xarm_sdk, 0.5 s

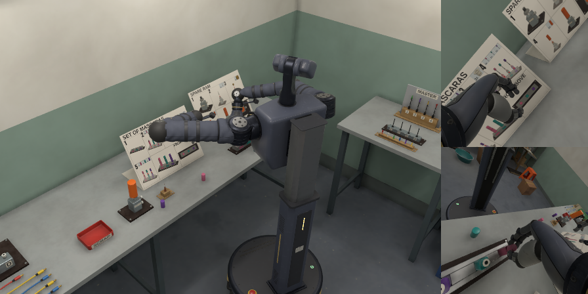R 484 -13 98, 0 0 -100, -84 54 0, 9, tips 15 34 123, 24 58 125, 6 57 124, -10 41 58, -21 40 53. L 468 281 169, 0 -1 -100, -100 0 0, 31, tips 15 -24 125, 24 -70 125, 7 -70 125, -10 -41 66, -22 -39 60. Base. Camera -1287 996 1494, 72 -36 -59, -45 -89 0
right.set_servo_cartesian([483.7, -12.9, 98.0, -180.0, 0.0, -122.4])
right.set_gripper_position(77)
right.move_thumb(15.3, 33.8, 123.4)
right.move_index(23.6, 57.6, 124.8)
right.move_middle(6.0, 57.4, 124.3)
right.move_ring(-9.9, 41.0, 58.2)
right.move_little(-21.4, 40.0, 52.9)
left.set_servo_cartesian([467.9, 281.4, 169.3, 179.9, -0.5, -89.8])
left.set_gripper_position(273)
left.move_thumb(15.2, -23.9, 124.7)
left.move_index(23.9, -69.8, 125.5)
left.move_middle(6.5, -69.6, 125.0)
left.move_ring(-9.9, -40.6, 65.6)
left.move_little(-21.5, -38.8, 59.8)
base.move(0.0, 0.0, 0.0)

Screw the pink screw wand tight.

right.set_servo_cartesian([482.9, -13.7, 96.6, -180.5, 0.6, -177.6])
right.set_gripper_position(0)
right.move_thumb(17.5, 52.1, 116.8)
right.move_index(21.6, 48.0, 121.1)
right.move_middle(6.0, 48.8, 120.3)
right.move_ring(-10.0, 41.9, 56.5)
right.move_little(-21.3, 40.8, 52.1)
left.set_servo_cartesian([468.1, 280.5, 169.5, 179.9, -0.4, -89.8])
left.move_thumb(14.5, -24.0, 124.7)
left.move_index(23.9, -69.5, 125.5)
left.move_ring(-9.9, -40.4, 65.0)
left.move_little(-21.3, -38.7, 59.8)
